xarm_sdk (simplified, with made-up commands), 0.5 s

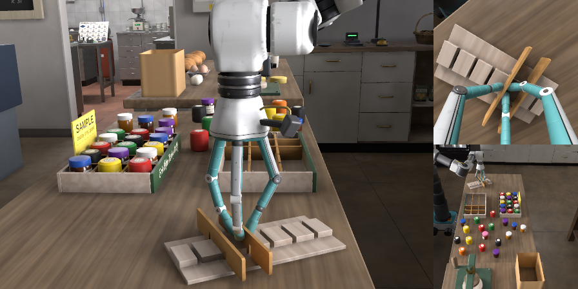R 476 82 34, 0 0 -100, 87 50 0, 8, tips 0 -11 199, 7 5 200, -10 6 200. Base. Camera 404 735 351, 15 -95 -27, -99 -15 -3
arm.set_servo_cartesian([476.0, 82.1, 34.4, 179.8, 0.1, 120.0])
arm.set_gripper_position(38)
arm.move_thumb(0.0, -10.8, 199.4)
arm.move_index(7.1, 5.0, 200.0)
arm.move_middle(-9.9, 5.7, 199.7)
base.move(0.0, 0.0, 0.0)

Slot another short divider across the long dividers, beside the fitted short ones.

arm.set_servo_cartesian([475.9, 77.9, 77.8, 179.8, 0.1, 120.5])
arm.set_gripper_position(313)
arm.move_thumb(0.0, 30.4, 177.9)
arm.move_index(-39.2, -23.6, 167.9)
arm.move_middle(37.7, -22.0, 168.4)
base.move(0.0, -0.2, 0.0)
